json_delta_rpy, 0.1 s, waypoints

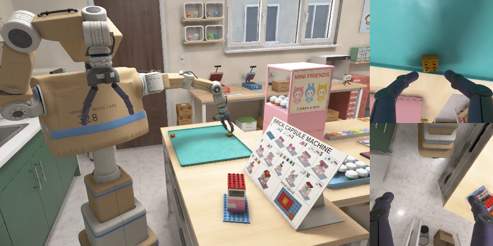R 342 -55 419, 0 0 -100, 0 100 0, 126, tips 0 -74 146, 0 74 147. L 22 824 54, 7 32 -95, -98 20 0, 44, tips 0 31 146, 0 -30 147. Base. Camera 1053 -289 629, -76 56 -33, 60 80 -4

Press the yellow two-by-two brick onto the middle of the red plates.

{"right": {"position": {"x": 0.1, "y": 0.9, "z": 0.3}, "rotation": {"roll": 0.1, "pitch": -0.1, "yaw": 0.0}}, "left": {"position": {"x": 2.4, "y": -0.6, "z": -19.4}, "thumb": {"thumb_x": 0.0, "thumb_y": 0.3, "thumb_z": -0.3}, "index": {"index_x": 0.0, "index_y": -0.7, "index_z": -0.2}}, "base": {"forward": -0.6, "left": 0.3, "turn_left": 0.0}}
